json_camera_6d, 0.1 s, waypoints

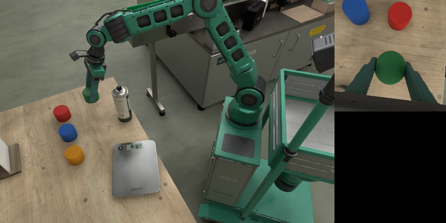R -338 -76 1015, -31 74 60, -45 -67 59, 59. Camera 800, 0 -66 -75
{"arm": {"position": [-0.338, -0.076, 1.015], "rotation": [-0.836, 0.092, -0.541, -0.454, -0.670, 0.588], "gripper": 0.059}}

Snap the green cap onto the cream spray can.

{"arm": {"position": [-0.334, -0.125, 0.955], "rotation": [-0.830, 0.102, -0.549, -0.468, -0.663, 0.584], "gripper": 0.056}}
